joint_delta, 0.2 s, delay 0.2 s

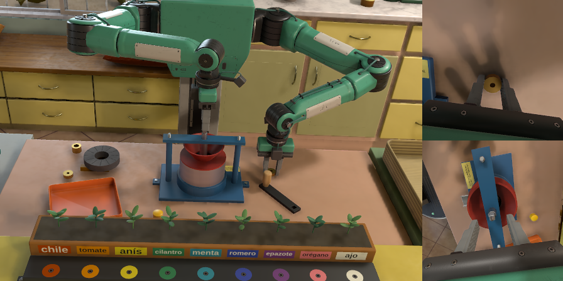R joints 103 18 -92 93 -78 91 -16, 571 -6 1015, 1 0 -100, 100 1 1, 50. L joints 83 50 -100 114 79 -78 65, 509 225 794, -1 0 -100, 0 100 0, 29. Torso joints 563. Base. Camera 1823 -74 1791, -83 6 -56, 3 100 6

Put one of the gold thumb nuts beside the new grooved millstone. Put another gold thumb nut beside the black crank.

R482501488508482483509500 L499500500501500501500517 B500500500
